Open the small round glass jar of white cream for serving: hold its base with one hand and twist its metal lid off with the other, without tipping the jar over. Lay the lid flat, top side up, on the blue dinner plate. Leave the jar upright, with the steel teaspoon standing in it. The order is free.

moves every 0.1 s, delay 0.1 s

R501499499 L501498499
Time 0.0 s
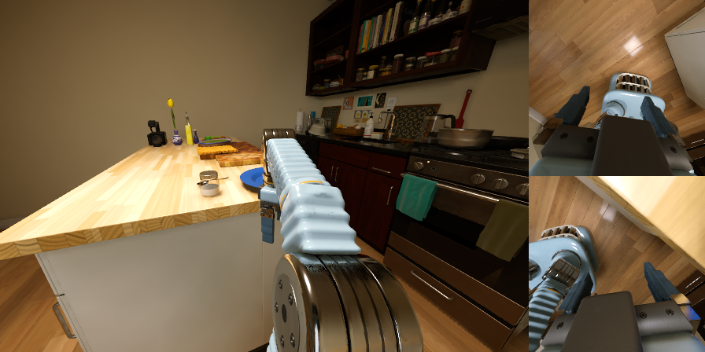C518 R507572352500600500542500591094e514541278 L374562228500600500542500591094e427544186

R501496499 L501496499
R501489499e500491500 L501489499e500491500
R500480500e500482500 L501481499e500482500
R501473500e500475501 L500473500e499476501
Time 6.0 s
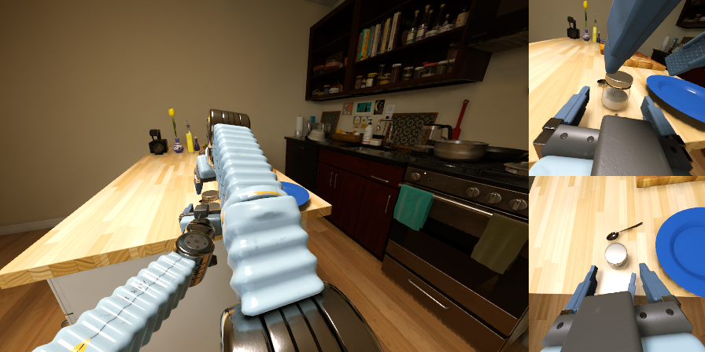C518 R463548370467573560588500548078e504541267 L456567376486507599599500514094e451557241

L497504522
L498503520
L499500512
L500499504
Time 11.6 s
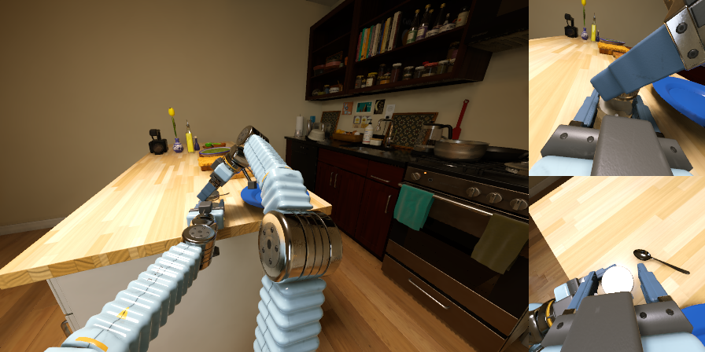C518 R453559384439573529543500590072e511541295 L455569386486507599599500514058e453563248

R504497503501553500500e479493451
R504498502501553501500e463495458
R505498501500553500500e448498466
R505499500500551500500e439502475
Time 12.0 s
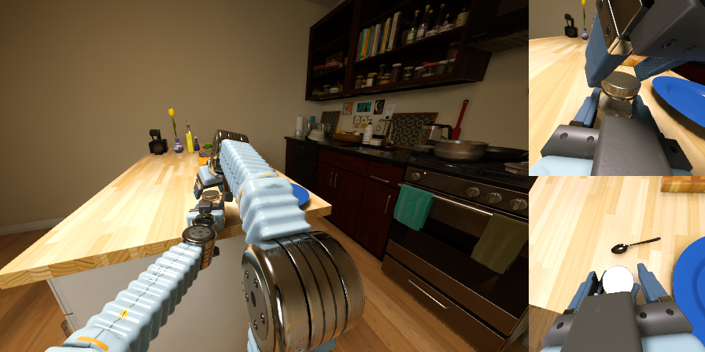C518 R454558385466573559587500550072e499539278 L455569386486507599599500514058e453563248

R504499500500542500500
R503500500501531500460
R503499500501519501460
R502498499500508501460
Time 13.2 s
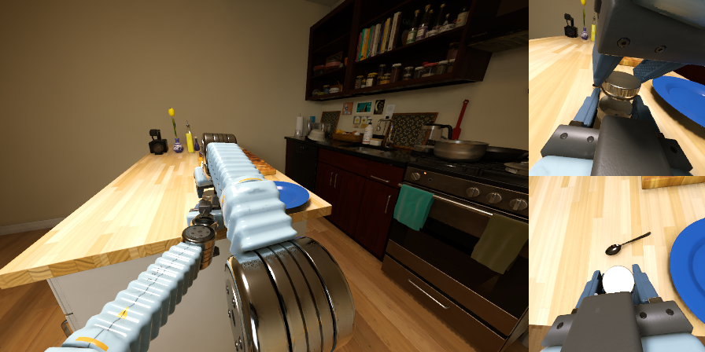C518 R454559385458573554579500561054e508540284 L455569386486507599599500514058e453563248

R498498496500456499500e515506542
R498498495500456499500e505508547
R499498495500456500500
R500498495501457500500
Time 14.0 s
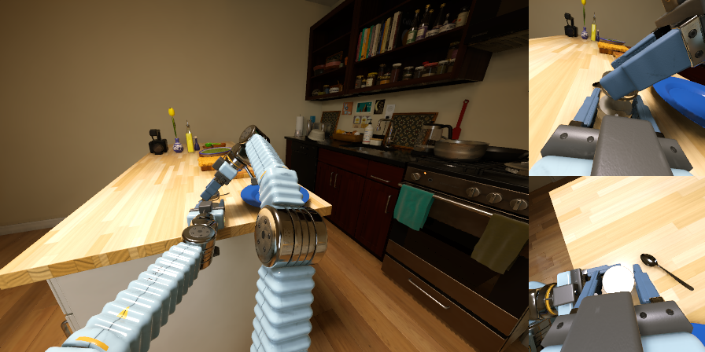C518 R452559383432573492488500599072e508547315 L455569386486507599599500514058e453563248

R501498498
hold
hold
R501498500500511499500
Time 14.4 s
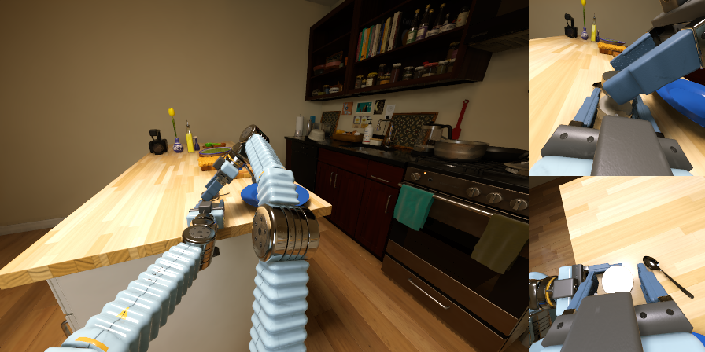C518 R452559382432573490485500599072e508548316 L455569386486507599599500514058e453563248

R501498501500524499500
R501497502500538499500
R502497503500546500500
R503497503500551500500e505488442
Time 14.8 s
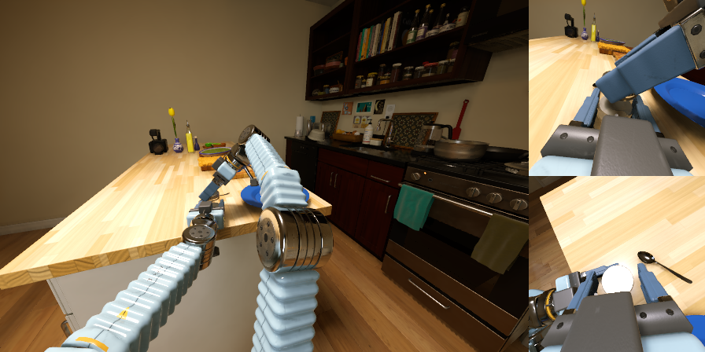C518 R452559384434574513519500598072e512543301 L455569386486507599599500514058e453563248

R504497503501553500500
R504498503501553500500
R504498502501553500500e468495460
R505498501501553500500e453497467
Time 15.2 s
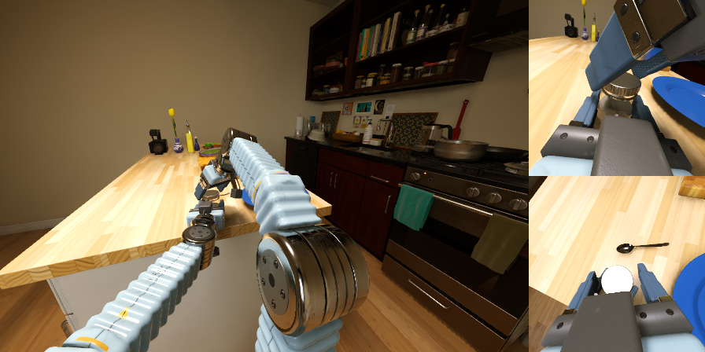C518 R454559385457574552577500564072e507540282 L455569386486507599599500514058e453563248

R504498500501551500500e442500476
R504499500501542500500
R503499500500532500460
R503499500500519500460
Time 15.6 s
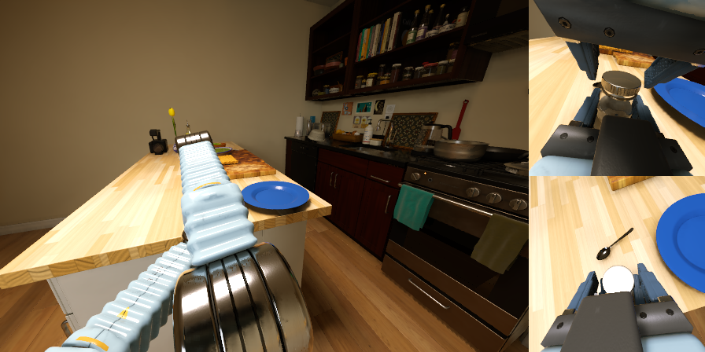C518 R455559386498573568600499503072e487540276 L455569386486507599599500514058e453563248

R502498499500508500460
R501498498500495500500
R500498498500484501460
R498498498500471501460
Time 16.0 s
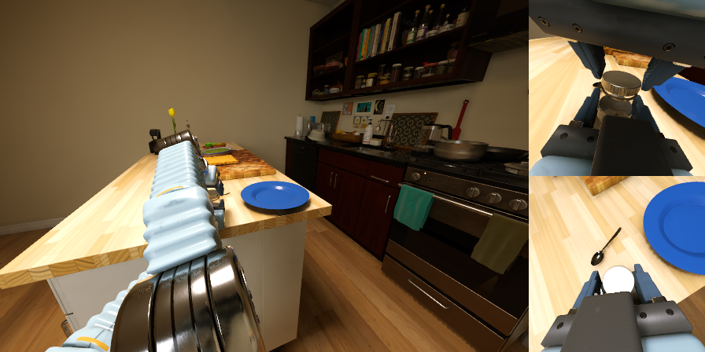C518 R456559386500573568600499501054e488540276 L455569386486507599599500514058e454563248

R497498498500462500490
R496498497500457500490
R496498497500456500490e541502526
R497497496500456500500e530504531
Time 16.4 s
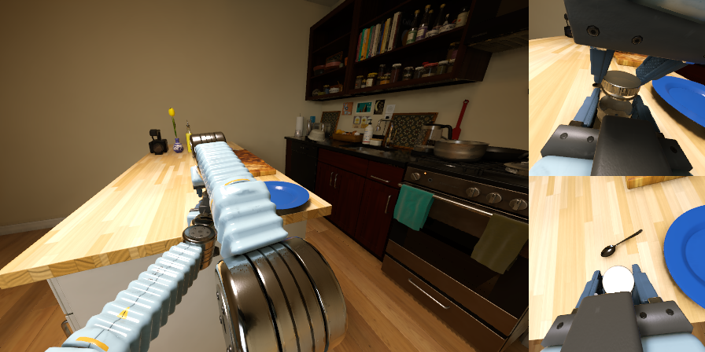C518 R454558385467573560588500548054e507540282 L455569386486507599599501514058e453563248

R498497496500456500500e520505536
R498496496500456500500
R499496496500456500500
R499495496500457500500
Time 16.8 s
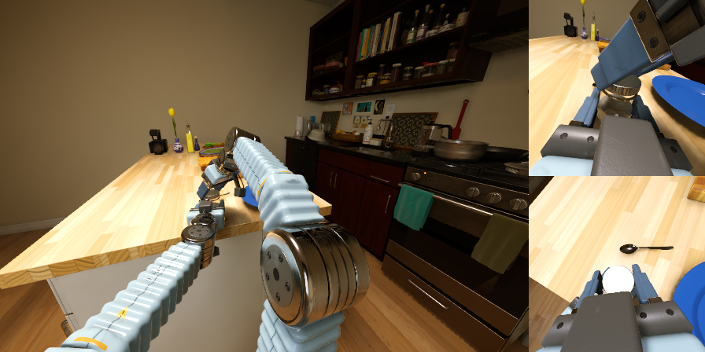C518 R453558384440573531546500589054e513542297 L455569385486508599599501514058e454563248

R500495496500458500500
R501494497501465500500
R502495497501475500500
R502497497500486500500
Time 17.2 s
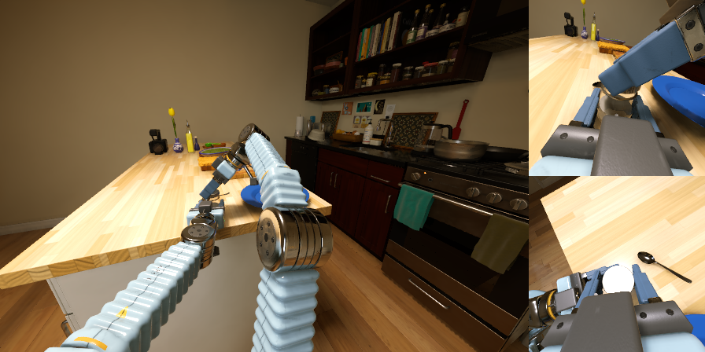C518 R452557383432573495493500600054e508547314 L455569386486507599599500514058e453563248

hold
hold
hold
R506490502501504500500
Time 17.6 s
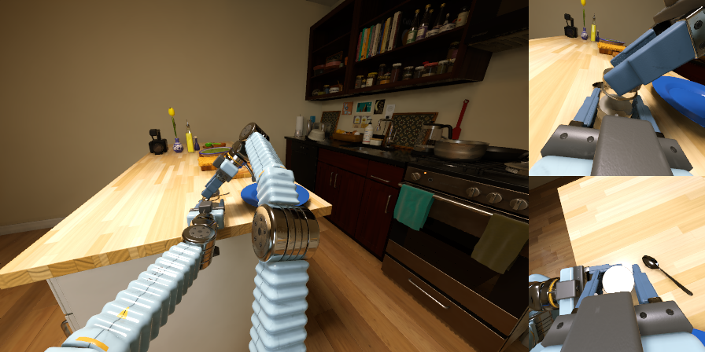C518 R453557382433573491488500599054e508548316 L455569386486507599599500514058e453563248

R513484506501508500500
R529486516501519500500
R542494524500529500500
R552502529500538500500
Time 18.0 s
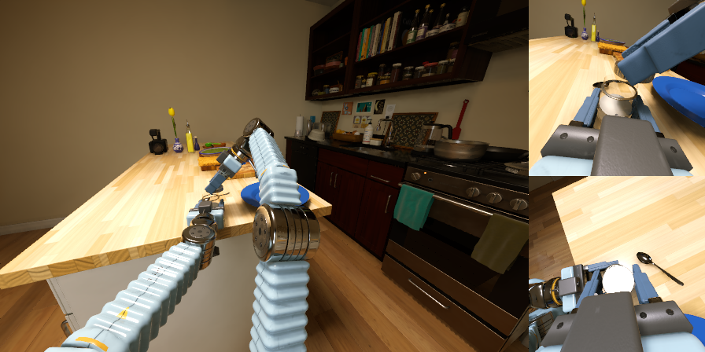C518 R462554388432573506509500600055e510546313 L455569386486507599599500514058e453563248

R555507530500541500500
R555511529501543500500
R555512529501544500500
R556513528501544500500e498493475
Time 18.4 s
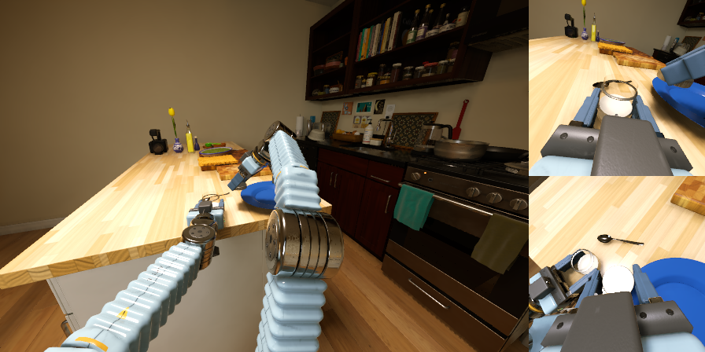C518 R480557398442573537554500584055e514543300 L455569386486507599599500514058e453563248

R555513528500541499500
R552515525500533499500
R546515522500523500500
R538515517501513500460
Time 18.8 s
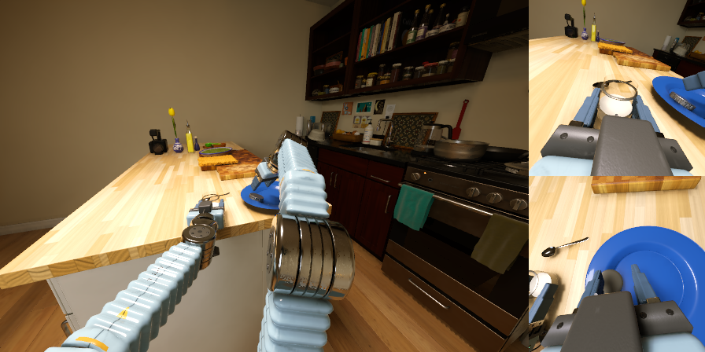C518 R500563408467573560587500549044e512542297 L455569386486507599599500514058e453563248

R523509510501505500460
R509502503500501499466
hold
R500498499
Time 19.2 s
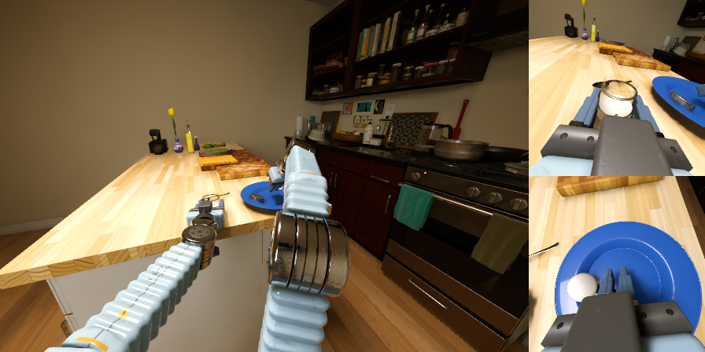C518 R508566412472573562591500542000e512542299 L455569386486507599599500514058e453563248

hold
R498497496499504501540
R494494492497510503540
R490491487495517505540
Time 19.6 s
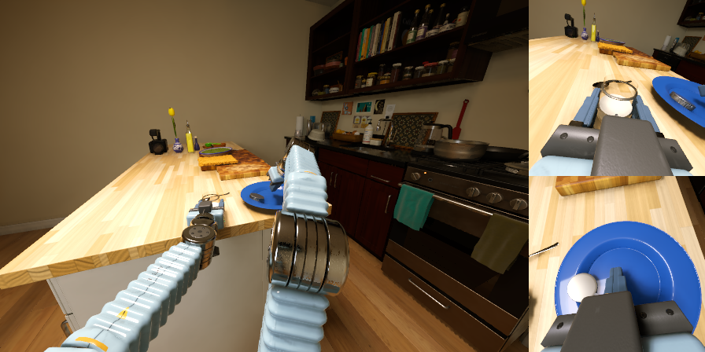C518 R507566412473574562592501539007e512542298 L455569386486507599599500514058e453563248

R488490484493523506540
R485491483492527507540
R484493484492528508530
R484497487493528508500
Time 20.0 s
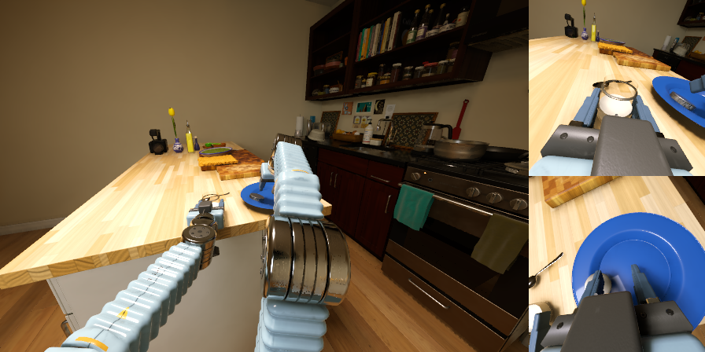C518 R502563406486578561599511509065e508541293 L455569386486507599599500514058e453563248

R484500490493527508500
R485502492494525507500
R488502494495520506500
R492501495497513504500
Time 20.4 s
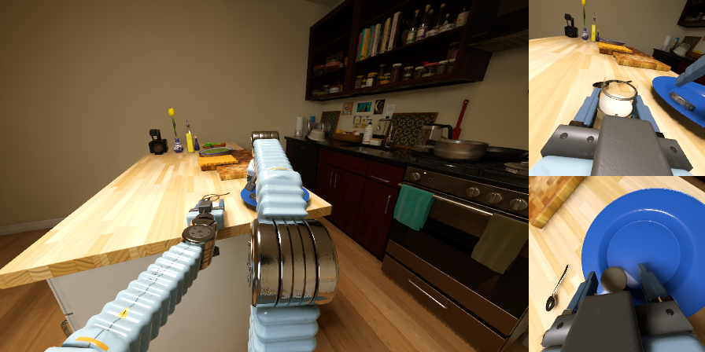C518 R496564403500582557594520471073e505540294 L455569386486507599599500514058e453563248

R496499497499506502500
hold
hold
hold
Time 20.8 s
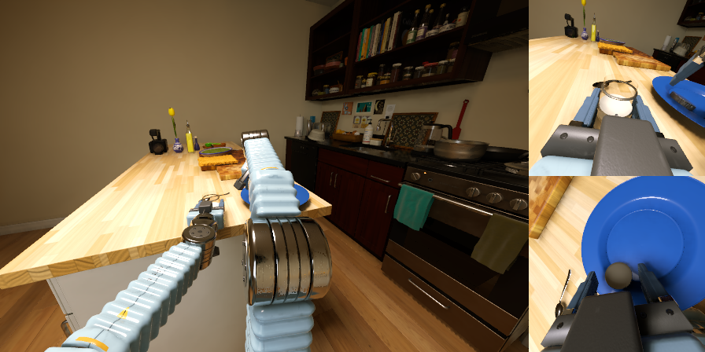C518 R495565402502583556591521466073e504540294 L455569386486507599599500514058e453563248

R500504501
R499510504499499501500
R499514505
R499512505
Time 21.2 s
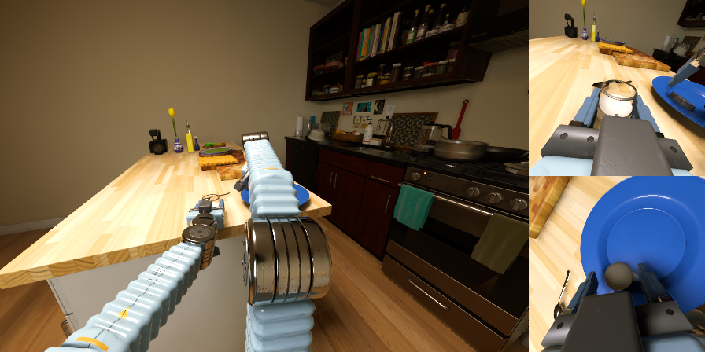C518 R494567404501583555592522466073e504541295 L455569386486507599599500514058e453563248

R499507502500500501500
hold
R500499499
R500499499500500500460
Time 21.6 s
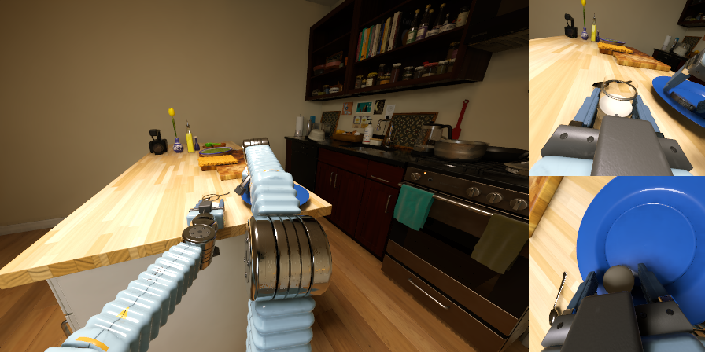C518 R494570405500584555591522466073e504541295 L455569386486507599599500514058e453563248

R500499499500500500460
R500499499500500500460
R500498499501500500460
R501498498501500500490
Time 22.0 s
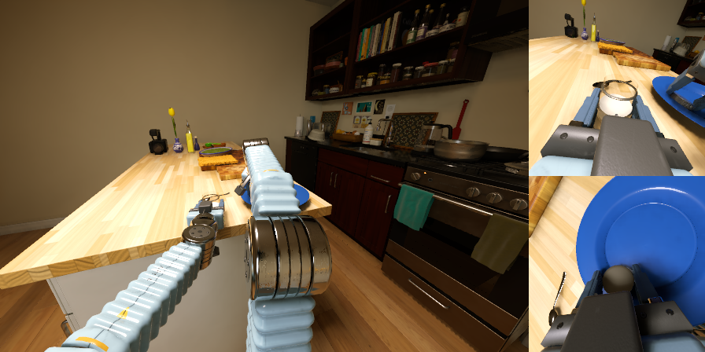C518 R494571405500584555591522466054e504541295 L455569386486507599599500514058e453563248

R501498498500500500490
R501498498500500500490
R500498499
hold
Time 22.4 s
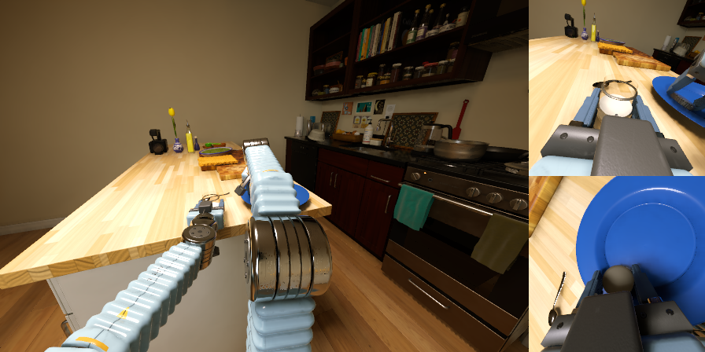C518 R494571405500583555591522466054e504541295 L455569386486507599599500514058e453563248

hold
hold
hold
R508493503503500497500
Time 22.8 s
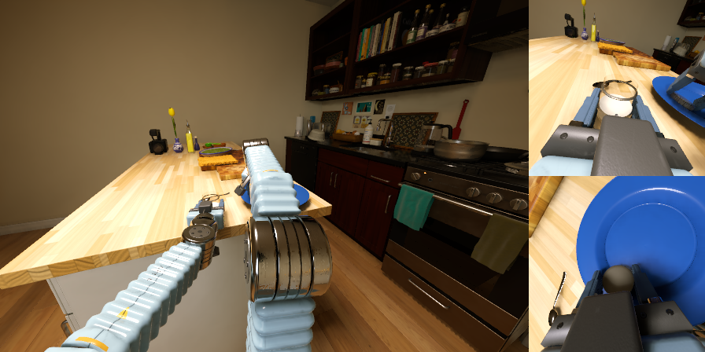C518 R494571405500583555591522466054e504541295 L455569386486507599599500514058e453563248

R516489507506499492500
R525490511510498485500e493499494
R528496512511498481500
R524502509509499483500
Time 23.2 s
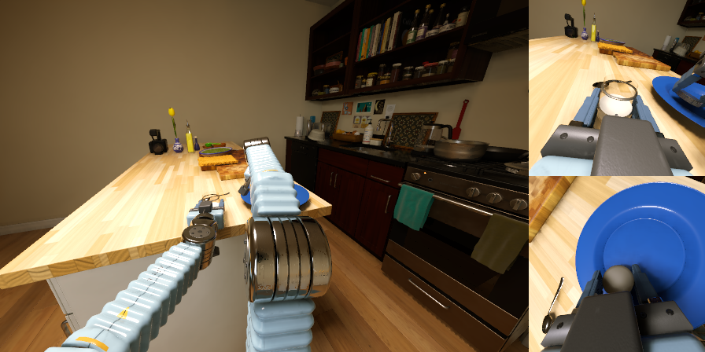C518 R500568408509578562594513469054e502540293 L455569386486507599599500514058e453563248

R517505506506499488500
R510508503503500493500
R506508501
R503505500
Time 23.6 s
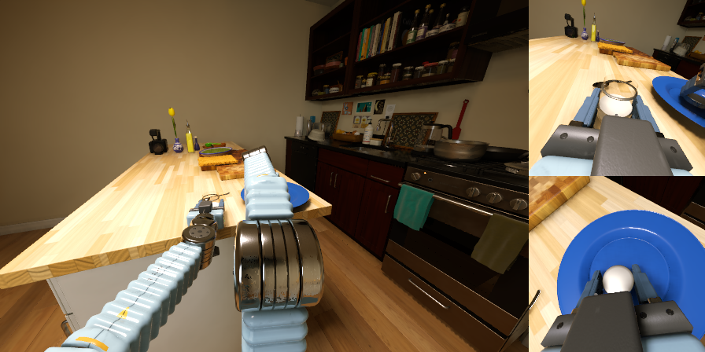C518 R506571411520571567596501471054e501540292 L455569386486507599599500514058e453563248

R502501499500500500522 L500498498500500500528
hold
hold
L501499499
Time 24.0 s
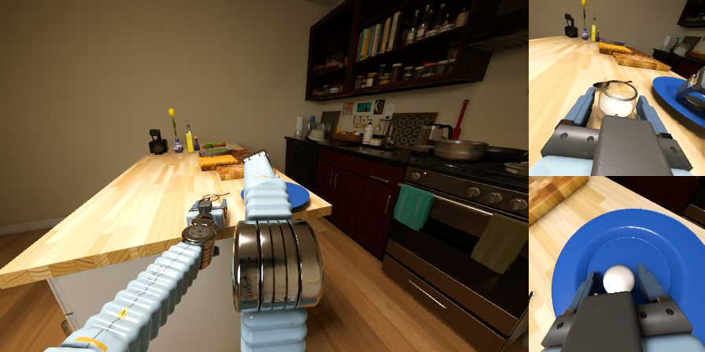C518 R507572411521571567596500471075e501540292 L455569386486507599599500514086e453563248

hold
hold
hold
hold
